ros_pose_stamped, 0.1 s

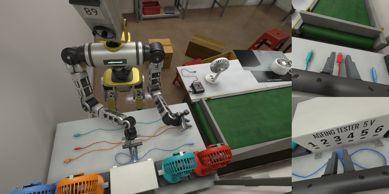R 515 65 55, 73 8 -68, 11 -99 -1, 16. L 341 438 54, -6 78 -62, 100 7 0, 27. Base. Camera 652 99 885, -55 7 -83, 9 100 2
right_pose: {position: {x: 0.5151, y: 0.0652, z: 0.0551}, orientation: {x: -0.916, y: -0.048, z: -0.398, w: 0.024}}
right_gripper: {position: 0.0155}
left_pose: {position: {x: 0.3413, y: 0.4382, z: 0.0537}, orientation: {x: -0.614, y: -0.660, z: -0.296, w: 0.318}}
left_gripper: {position: 0.0266}
base: {forward: 0.0000, left: 0.0000, turn_left: 0.000}

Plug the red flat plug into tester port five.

right_pose: {position: {x: 0.5172, y: 0.0645, z: 0.0547}, orientation: {x: -0.916, y: -0.047, z: -0.398, w: 0.023}}
right_gripper: {position: 0.0002}
left_pose: {position: {x: 0.3417, y: 0.4393, z: 0.0507}, orientation: {x: -0.614, y: -0.660, z: -0.296, w: 0.318}}
base: {forward: -0.0002, left: 0.0000, turn_left: 0.000}
